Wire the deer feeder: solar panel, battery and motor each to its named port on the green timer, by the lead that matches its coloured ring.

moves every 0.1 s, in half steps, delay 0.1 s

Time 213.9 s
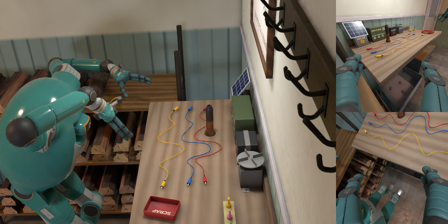C532 R435742627540581543541526413126t500425646i512574647m488574647e372688538 L442761734568521430427514433126t500575645i512426647m488426647e330753795

hold
B501499499
B503495497
B506490493
B510484489
B513480486
B515475483
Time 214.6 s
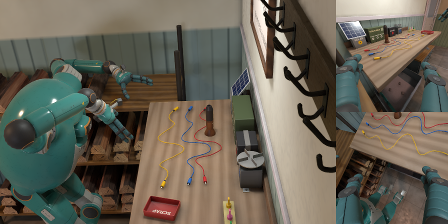C532 R436742621541581542539526412126t500425646i512574647m488574647e371688534 L446761728567521429426514434126t500575645i512426647m488426647e334753791

B517472481
B520469478
B521467477
B522464475
B522463475
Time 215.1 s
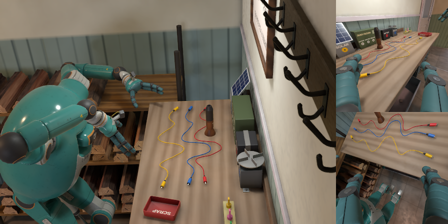C532 R441742598544581539533526409126t500425646i512574647m488574647e370688516 L459761704561521424421514440126t500575645i512426647m488426647e352753775

B523463475
B523463475
B522464475
B521466476
B519468478
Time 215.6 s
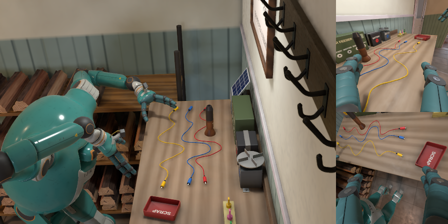C532 R445742568547581535524526406126t500425646i512574647m488574647e366688493 L473761672554521418416514448126t500575645i512426647m488426647e373753753

B517471480
B515475483
B513480486
B511484489
B507489492
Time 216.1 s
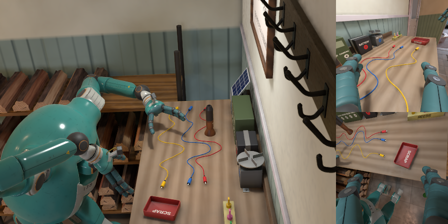C532 R445742545549581531517526405126t500425646i512574647m488574647e361688476 L481761647548521415412514454126t500575645i512426647m488426647e387753735

B504494495
hold
hold
hold
hold
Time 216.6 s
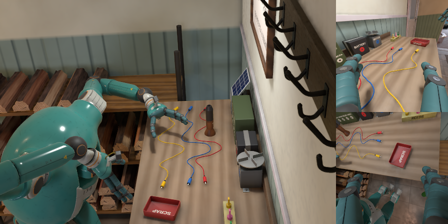C532 R445742541550581530515526405126t500425646i512574647m488574647e360688473 L482761642546521414411514456126t500575645i512426647m488426647e391753731

hold
hold
hold
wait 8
L503498497497500500500
L505492493493500501500
